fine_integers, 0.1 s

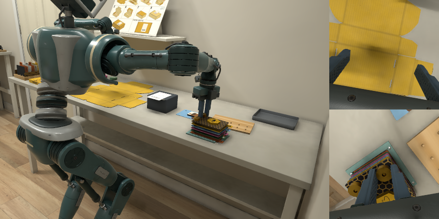R 326 -477 871, 0 1 -100, 94 -33 -1, 23. L 400 139 1006, 38 1 -92, 3 -100 0, 110. Base. Camera -566 -916 1251, 76 55 -35, 60 -80 5
32627,-47698,87112,-25561,-18121,-12,2334,39973,13865,100561,-30803,-421,-6083,11000,0,0,0

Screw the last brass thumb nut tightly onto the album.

32628,-47670,87112,-29314,-11008,143,1744,39980,13868,100553,-30808,-423,-6081,11000,3,-1,0
